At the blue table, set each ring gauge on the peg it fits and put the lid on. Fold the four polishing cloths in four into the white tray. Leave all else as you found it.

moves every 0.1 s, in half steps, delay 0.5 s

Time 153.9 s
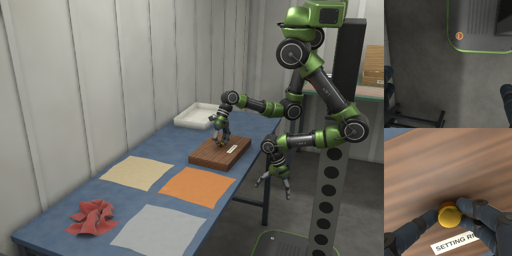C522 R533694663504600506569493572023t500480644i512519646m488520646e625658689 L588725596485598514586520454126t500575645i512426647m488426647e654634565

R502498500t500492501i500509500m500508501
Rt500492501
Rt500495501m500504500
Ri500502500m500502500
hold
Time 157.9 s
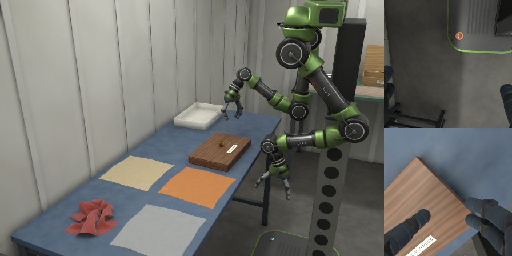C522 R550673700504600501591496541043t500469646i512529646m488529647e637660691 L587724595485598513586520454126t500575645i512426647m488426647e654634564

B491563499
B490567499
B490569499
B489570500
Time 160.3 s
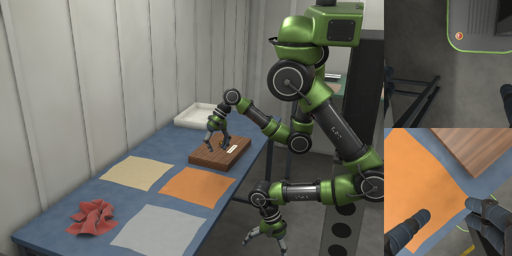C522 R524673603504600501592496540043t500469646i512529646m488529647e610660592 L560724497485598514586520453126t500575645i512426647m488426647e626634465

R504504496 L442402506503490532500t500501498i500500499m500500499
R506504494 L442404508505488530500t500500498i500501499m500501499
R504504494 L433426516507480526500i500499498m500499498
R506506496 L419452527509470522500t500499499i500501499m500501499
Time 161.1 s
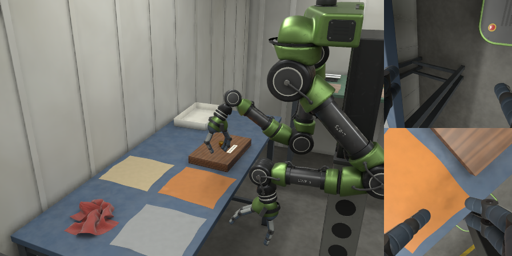C522 R525674601504600502592496540043t500469646i512529646m488529647e612660592 L545701499460591514582542461120t500568646i512432648m488432648e630630462

R504504496 L420464549518460511500t500496500i500505500m500505500
R504506496 L424462551520460509500t500495500
R506506496 L432460548520460507500i500504500m500504500
R506506496 L439464544518460505500t500494501i500504501m500504501
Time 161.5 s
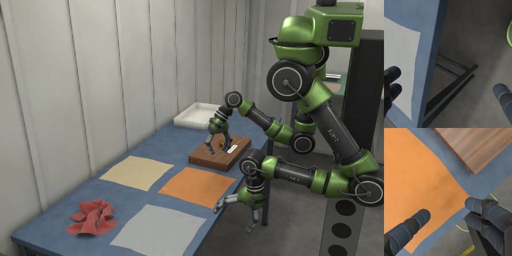C522 R525675600504600502592496540043t500469646i512529646m488529647e613660591 L529695505447584510582554482113t500565645i512435647m488435647e622637463

R506504496 L455474534516460503500t500484501i500512501m500512501
R506504494 L467484525514460500500t500496500i500504500m500504500
R506504494 L479490519514458496500t500500499i500502499m500502499
R506504494 L483494519514458494500t500497499i500502499m500502499
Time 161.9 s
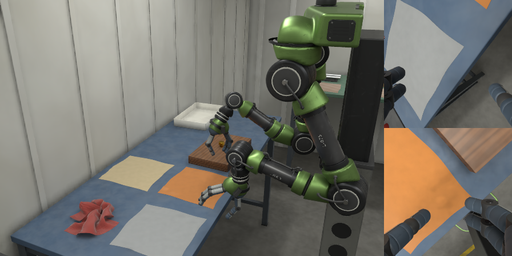C522 R526676600504600502592496540043t500469646i512529646m488529647e614660591 L515689513440580505580559508103t500560645i512440647m488440647e610646467

R506504496 L487494518514458494500t500488499i500508500m500508500
R506504496 L487494520514460494500t500498500i500504500m500504500
R504504496 L491492522514460492500t500496500i500505500m500505500
R504504496 L491492524514460490500t500503500i500502500m500502500
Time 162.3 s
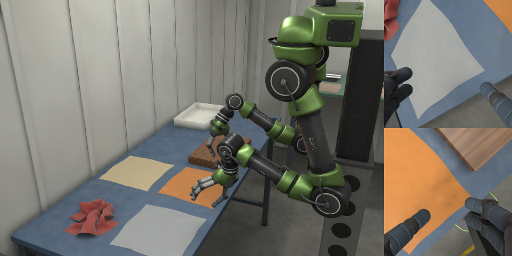C522 R527677599504600502592496540043t500469646i512529646m488529647e616660591 L507685519439579498574558533085t500550646i512448647m488448647e600652471

R506506496 L495492526514460490500
R506506496 L497492528514460488500t500499500i500503500m500503500
R506506494 L499492530514460488500t500495500
R506504494 L501490532514460486500t500497500i500503500m500503500
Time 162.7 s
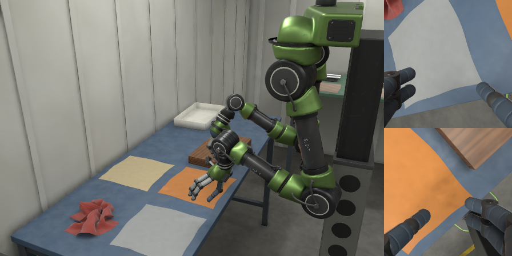C522 R527678598504600502592496540043t500469646i512529646m488529647e617660591 L504684522444582489566552555076t500546645i512452647m488452647e594654474

R506504494 L503492532516462485500t500495500i500504500m500504500
R506504496 L505492532516462485500t500489499i500510499m500510499
R506504496 L505496526514462488500t500498500i500501500m500501500
R506504496 L505500522514460488500t500492499i500507499m500507499
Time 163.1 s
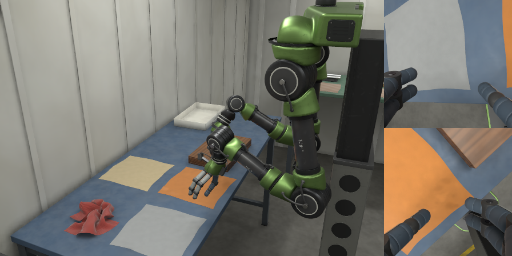C522 R528679598504600502592496540043t500469646i512529646m488529647e618660591 L503683527454587483553543573074t500546645i512455647m488455647e587656477

R506504496 L505502520514458490500t500502500i500501500m500501500
R506504496 L505504520514458490500t500499500i500503500m500503500
R506504494500498500500 L505502522514460490500
R506504494 L505504524516460487500t500498500i500503500m500503500
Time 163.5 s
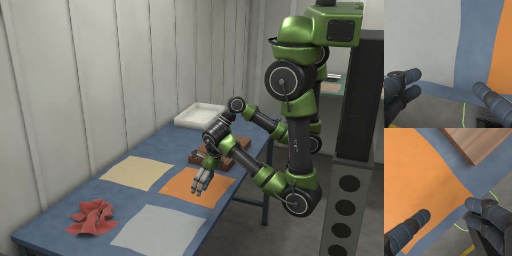C522 R529680597504600502592496540043t500469646i512529646m488529647e620659590 L504682533466592481537532587059t500537645i512461646m488461646e582658481

R506504494 L505502528516460487500t500495500i500504500m500504500
R506506496 L505502528516460487500t500497500i500503500m500503500
R506506496 L505500530518462487500t500495500i500504500m500504500
R506504496 L505498532518462487500t500487497i500510498m500510498
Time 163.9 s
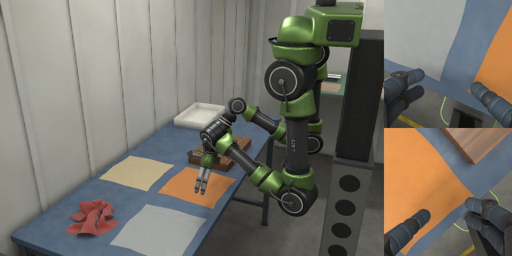C522 R529681596504600502592496540043t500469646i512529646m488529647e621659590 L505682536477596481516523596056t500537645i512463646m488463646e579659482

R506504494 L505498534520462485500t500499500i500501500m500501500
R506504494 L505498532518464485500t500491498i500508499m500508499
L505498522512476490500t500505502i500499501m500499501
L502498512506488496500t500503501
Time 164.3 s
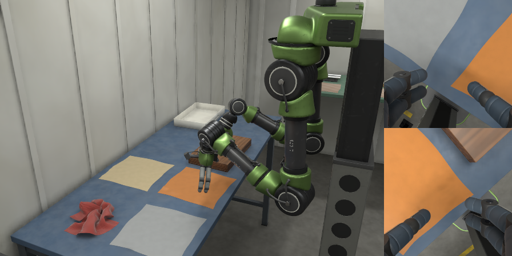C522 R530682595504600502591496541043t500469646i512529646m488529647e622659590 L506683541489598486494514599049t500533645i512467646m488467646e577659484

hold
L502498500
hold
hold
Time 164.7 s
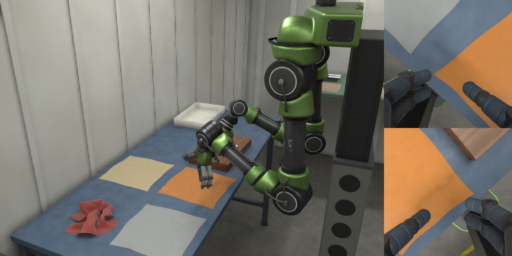C522 R530683594504600502591496541043t500469646i512529646m488529647e623659590 L507683547500600495473505596035t500525644i512473646m488473646e575659485

hold
R504498500
L504498498
hold
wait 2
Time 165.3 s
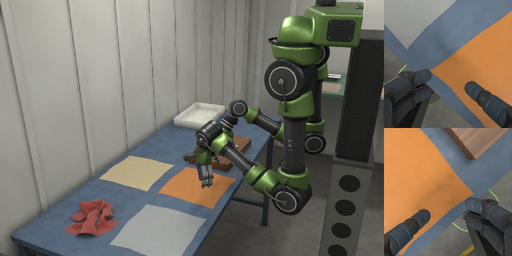C522 R531683594504600502591496541043t500469646i512529646m488529647e623659590 L507683548501600497470504595041t500530645i512472646m488472646e575659485

R508522500500504502500 L510522502
R514544500500508502500 L518544503500502500500
R520562499500510502500 L524562505500504500500
R522564499500510500500 L524564505
R520564499500510500500 L522564505500504500500
R518560499500510500500 L520562505500504500500
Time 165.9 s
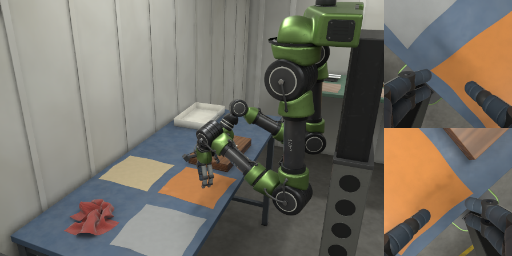C522 R531683594504600502591496541043t500469646i512529646m488529647e624659590 L507683548501600497470503595041t500530645i512472646m488472646e575659485

R512552500500508502500 L516552505
R510544500500506502500 L514544504502502500500
R506534500 L508534500
R504528498 L504528500
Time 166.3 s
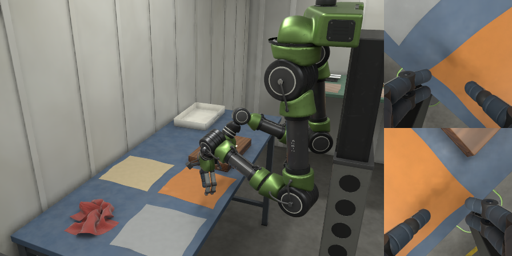C522 R534693594504600501593496535043t500469646i512529646m488529647e630658589 L510693549501600496472504596041t500530645i512472646m488472646e579659482

R502524498 L502524500
R502520498 L502520500
R502514500 L502514498
hold
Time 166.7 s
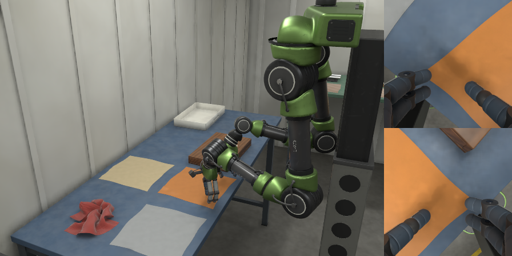C522 R536702594503600501595497531043t500469646i512529646m488529647e635657589 L513702550501600496473504596041t500530645i512472646m488472646e581658479

R502502500 L502504498
Lt500501501
Rt500501500
Rt500503500i500498501m500498500 Lt500499501i500502500m500502500
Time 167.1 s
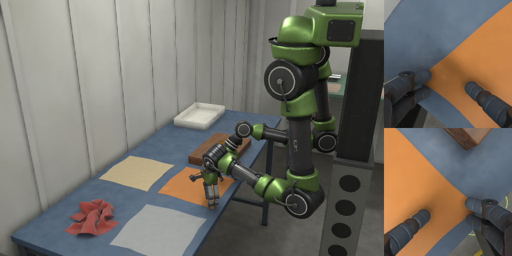C522 R536706594503600501595497531043t500469646i512529646m488529647e636657589 L513706550501600497474503596041t500529645i512472646m488472646e582658478

Rt500505499i500497500m500496499 Lt500497500i500503500m500503500
Rt500502500i500498500m500498500 Lt500491498i500507499m500507499
Rt500505499i500496499m500495499 Lt500486496i500510498m500510498
Rt500503500i500497500m500498500 Li500509498m500509498
Rt500505499i500496499m500497499 Lt500487497i500509498m500509498
Rt500501500i500499500m500500501 Lt500507503i500495502m500495502
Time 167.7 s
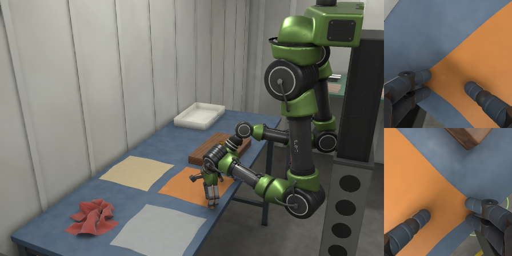C522 R536706594502600501595498531042t500470646i512529646m488529647e636657589 L513706550501600498474502596040t500529645i512472646m488472646e582658478

Rt500505499i500496499m500496499 Lt500510504i500492503
Rt500499501i500501501m500501501 Lt500513504
Rt500499501m500501500 Lt500511503i500494501m500496501
Rt500500501i500499501m500500501 Lt500507502i500499500m500501500
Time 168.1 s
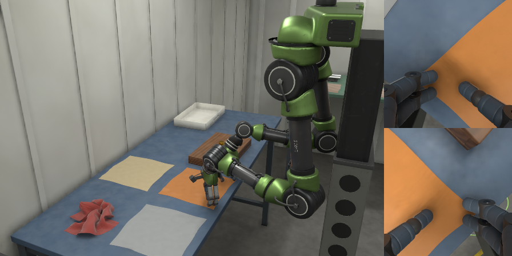C522 R536706594502600501595497531035t500473645i512525646m488524646e636657589 L513707550501600497474503596022t500520643i512481645m488481645e582658478

Rt500503499i500497499m500497499 Lt500503501i500501500m500501500
Rt500501500i500498500m500498500 Lt500496499i500505499m500504499
Rt500504499i500496499m500496499 Lt500492497i500508498m500506498
Rt500501501i500498501m500498501 Lt500487496i500511497m500509497
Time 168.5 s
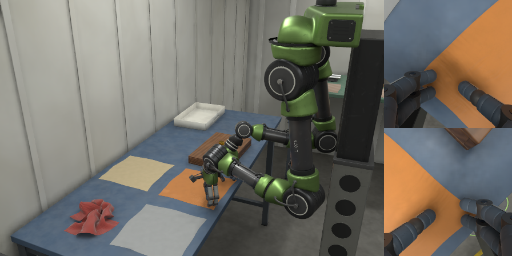C522 R536707594503600501595497531029t500476645i512523646m488522646e636657589 L513706550501600497474503596028t500522645i512477647m488477647e582658478

Rt500503500i500497500m500497500 Lt500482494i500514496m500513496
Rt500510497i500492498m500492498 Lt500485495m500511497
Rt500502499i500498499m500498499 Lt500491497m500507499
Rt500501501i500499500m500499500 Lt500510505i500493503m500493503
Rt500499501i500500501m500500501 Lt500513506i500491504m500491504
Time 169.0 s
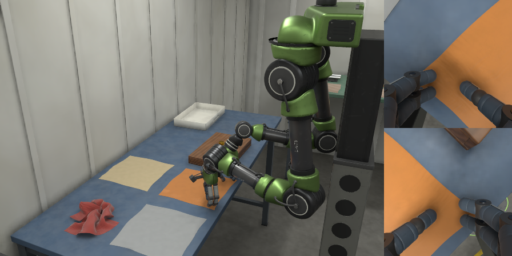C522 R536706594503600501595497531027t500478645i512521646m488521646e636657589 L513706550501600497474503596026t500522645i512479646m488479646e582658478

Rt500499501i500501501m500501501
Rt500503499i500497499m500497499 Lt500507503
Rt500508497i500494498m500494498 Lt500504502
Rt500501501i500499501m500499501 Lt500498499i500503499m500503499
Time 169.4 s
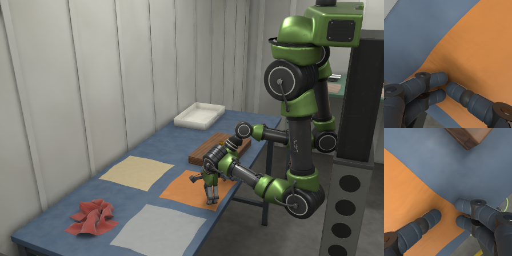C522 R536707594503600501595497531015t500484643i512516645m488516645e636657589 L513707550501600497474503596000t500505639i512492643m488492642e582658478

Rt500502500i500498500m500498500 Lt500492497i500508498m500508498
Rt500508497i500493498m500493498 Lt500488495i500511496m500511496
Rt500498501i500501500m500501500
Rt500499501i500500501m500500501 Lt500489495i500510496m500509496
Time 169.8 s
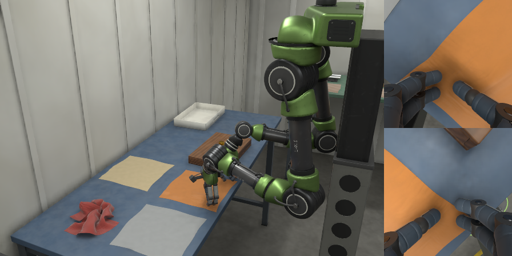C522 R536707594503600501595497531017t500482645i512516646m488516646e636657589 L513706550501600497474503596014t500515644i512484646m488484646e582658478

Rt500504499i500496499m500496499 Lt500509505i500495503m500495503
Rt500500501i500499500m500500501 Lt500506504i500496503m500496503
Rt500506498i500494498m500495498 Lt500510506i500493504m500494504
Rt500496502i500502501m500502501 Lt500503501i500498501m500498501
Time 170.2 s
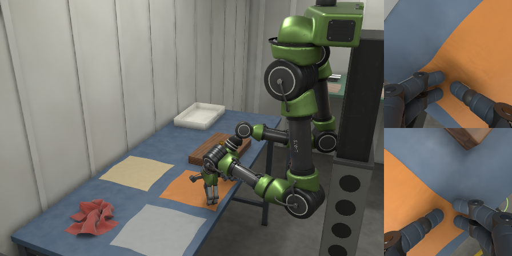C522 R536707594503600501595497531008t500488643i512512645m488512645e636657589 L513707550501600497474503596002t500509642i512490645m488489644e582658478

Rt500503499i500497500m500497499 Lt500495498i500505498m500505498
Rt500498502i500502502m500501502 Lt500488494i500511496m500510496
Rt500503499i500498500m500498500 Lm500510496
Rt500498502i500502501m500501501 Lt500493497i500506498m500506498
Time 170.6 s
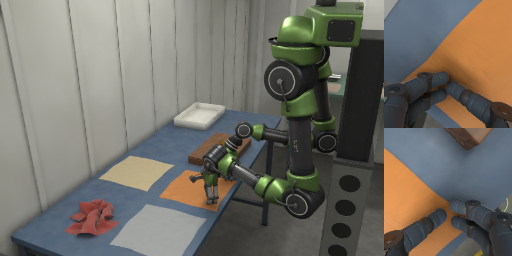C522 R536707594503600501595497531002t500490643i512509645m488510645e636657589 L513707550501600497474503596000t500508643i512491645m488491645e582658478

Lt500508505i500494503m500494503
Rt500502502i500497501m500497501 Lt500504505i500499503m500499503
Rt500503501
Rt500504500i500495500m500495500 Lt500499502i500502501m500502501
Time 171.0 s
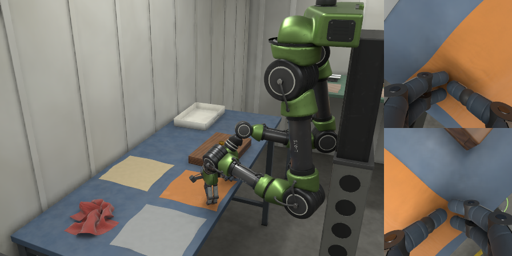C522 R536707594503600501595497531001t500490644i512508646m488509645e636657589 L513707550501600497474503596000t500505642i512494644m488494644e582658478

Rt500505500i500494500m500494500 Lt500497501i500504501m500504501
Rt500505500i500494500m500494500 Lt500496500i500505500m500505500
Rt500505500 Lt500496500m500505500
Rt500509496i500492497m500492497 Lt500494498i500505498m500505498
Rt500517491i500485493m500485493 Lt500486493i500511495m500511495
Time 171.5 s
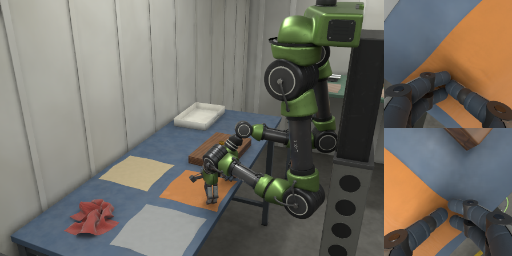C522 R536706594503600501595497531000t500492646i512508647m488508647e636657589 L513706550501600497474503596000t500506645i512495646m488494646e582658478

Rt500523486i500481489m500481489 Lt500479488i500517491m500517491
Ri500482490m500482490 Lt500478487i500518491m500518491
Rt500520488 Lt500480488m500517491
hold
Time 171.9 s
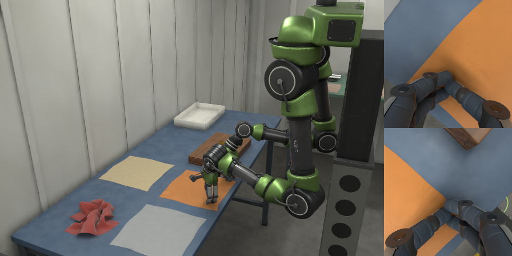C522 R536706594503600501595497531000t500495647i512504648m488504648e636657589 L513706550501600497474503596000t500505646i512496648m488496648e582658478

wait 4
R500492500 L500494500
R500484500 L500486500
R500476500 L500478500i500516491
R502474500 L502474500
R502472498 L502474498
R502474498t500496501i500503500m500503500 L502474500
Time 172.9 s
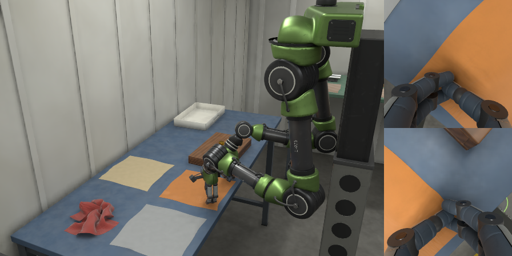C522 R536706594503600501595497531000t500499644i512501647m488501646e636657589 L513706550501600497474503596000t500501645i512499646m488498646e582658478

Ri500504500m500504500 L500482500t500504501i500497500m500498500
Rt500496501m500503500 Lt500505501m500497500
R502498500t500499500i500501500m500501500 Li500497500
Rt500500499i500499499m500499499 Li500499500
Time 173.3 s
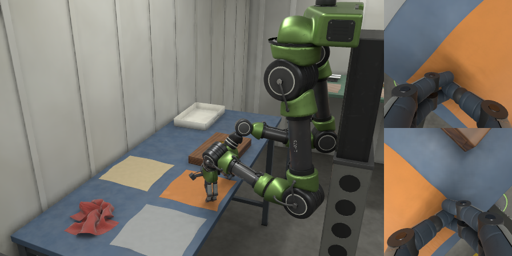C522 R536703594503600501595497531000t500499644i512501647m488501646e636657589 L513703550501600497474503596000t500501645i512499646m488498646e582658478

Rt500501499 Lt500499499i500501499m500501499
Ri500498499
Rt500502500m500498500 Lt500498499i500502499m500502499
hold
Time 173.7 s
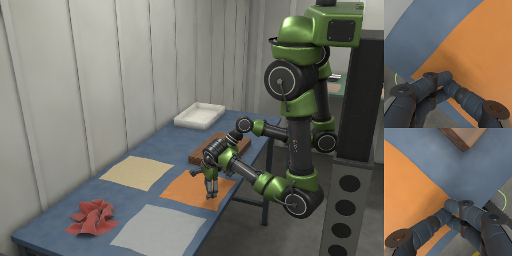C522 R536700594503600501595497531000t500496645i512504647m488504647e636657589 L513700550501600497474503596000t500504645i512496647m488496647e581658479

R498498496500492500500t500500499i500499500m500499500 L490498510500508500500t500500499i500501500m500501500
R496496492500480500500t500498500i500501500m500501500 L475496527500518500500t500502500i500499500m500499500
R494494488500472500500t500489500i500510500m500510500 L461494541500526500500t500511501i500490501m500490501
R492494488500468500500t500493501i500505500m500506500 L456494548500528500500t500506501i500495500m500495500
R492494486500466502500t500490501i500510500m500510500 L454494548502528500500t500510501i500489501m500490501
R492494486500466502500t500497500i500503500m500504500 L454492548502530500500t500502500i500498500m500498500
R494494486500466500500t500491500i500510500m500510500 L456492548502530500500t500509500i500490500m500490500
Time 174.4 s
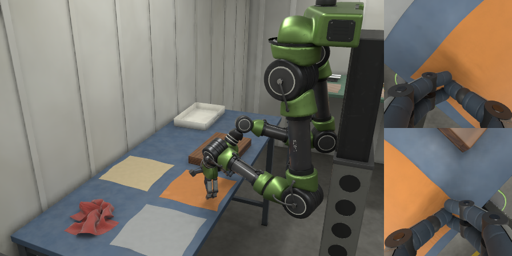C522 R536700594503600501595497532000t500496645i512504646m488504647e636657589 L513700550501600497474503597000t500504644i512496646m488496646e581658479

R494492486500466500500t500498500i500503500m500502500 L456492548502530500500t500502500i500499500m500498500
R494492486500466500500t500491500i500510500m500509500 L456494548500530500500t500509500i500491500m500491500
R494494486498466500500t500498500i500503500m500502500 L454494548500530500500t500502500i500498500m500498500
R495494484498466500500t500491500i500509500m500509500 L456492548502530500500t500509500i500490500m500490500
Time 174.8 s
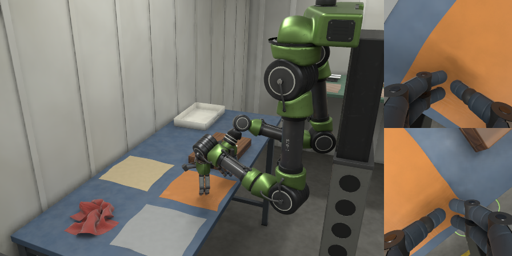C522 R534699592503600502588497548006t500488645i512510646m488511646e633657589 L506699558500600497490503599006t500512645i512489647m488489646e572660487

R494494486498466500500t500498500i500502500m500503500 L456492546502528500500t500501500i500498500m500498500
R494492486500466500500t500491500i500509500m500509500 L456492546502528500500t500509500i500491500m500491500
R494494486500468500500t500498500i500502500m500502500 L456492546502528500500t500501500i500498500m500499500
R493494484500468500500t500491500i500509500m500509500 L458494546502530500500t500509500i500491500m500491500
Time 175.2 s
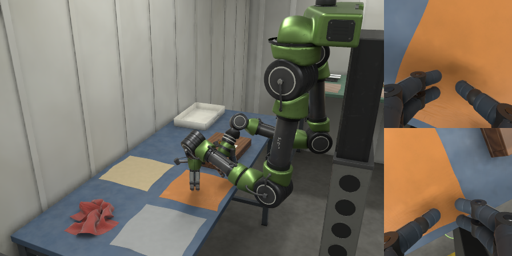C522 R533698590502600502576497565019t500481645i512518646m488517647e629658589 L497698566500600497508503600018t500518645i512483647m488483647e561659496

R493496482498468500500t500498500i500502500m500502500 L461494541502530502500t500501500i500499500m500499500
R491496480498474500500t500492500i500509500m500509500 L471496533500522502500t500509500i500491500m500491500
R491498478t500498500i500502500m500502500 L483498525500512500500t500501500i500499500m500499500
R491500476500494500500t500492500i500508500m500508500 L493500516500504500500t500509500i500491500m500491500
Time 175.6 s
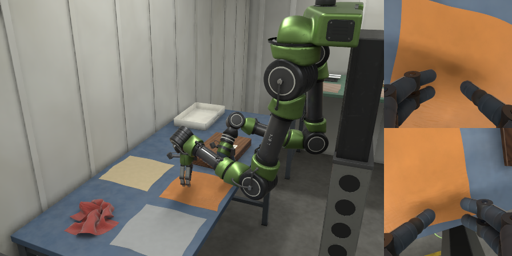C522 R532697588501600502561498579032t500475645i512524646m488524647e625659590 L490697575500600498525502597031t500525646i512477647m488477647e551657505

R491502474t500498500i500502500m500502500 L500500512t500501500i500499500m500499500
R489502472t500492500i500508500m500508500 L504502508t500509500i500491500m500491500
R489502472t500498500i500502500m500502500 L504502506t500501500i500499500m500498500
R489504472t500492500i500508500m500508500 L504504506t500509500i500491500m500491500
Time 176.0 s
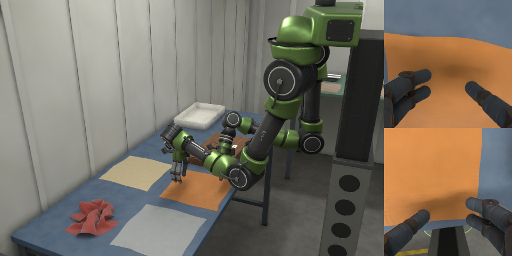C522 R530697585501600502545498589045t500468645i512530646m488530647e621659591 L482697582499600498542502591043t500531646i512471647m488471647e541653512

R489504474t500499500i500502500m500502500 L504502506t500501500i500498500m500498500
R491504472t500492500i500508500m500509500 L504502506t500509500i500490500m500491500
R491502472t500499500i500502500m500502500 L504502506t500502500i500498500m500498500
R491502472t500491500i500508500m500508500 L506502506t500509500i500491500m500491500
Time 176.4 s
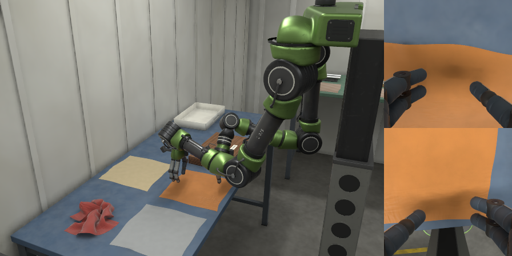C522 R528697581501600502543498590056t500463645i512536646m488536647e619659591 L482697585499600498543502590054t500536646i512465647m488465647e540652515

R489502472t500498500i500502500m500501500 L506502506t500502500i500498500m500497500
R489504474t500492500i500509500m500508500 L506504506t500508499i500491499m500491499
R489504474t500494500i500506500 L504504508
R493502480 L504502506t500505500
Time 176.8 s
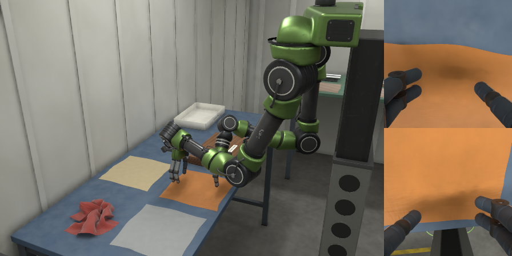C522 R526698577501600502543498590067t500457645i512542647m488542647e617660592 L482698586499600498543502590066t500542646i512459647m488459647e540652515

Lm500498500
Ri500501500 Li500499500
hold
hold
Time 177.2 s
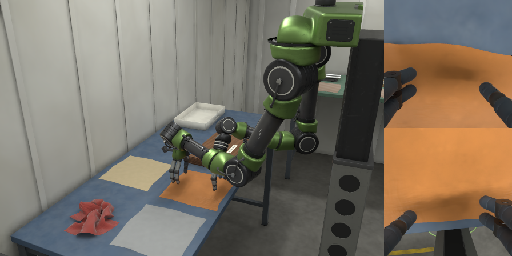C522 R524698572501600502543498590079t500451646i512548647m488547647e615660592 L483698587499600498543502590079t500549646i512452647m488452647e540652515

R500512498 L500510498
R500522496 L500522498
R500530496 L500530498
R500528496498500502500 L500528500
R502524496 L500522500502500500500
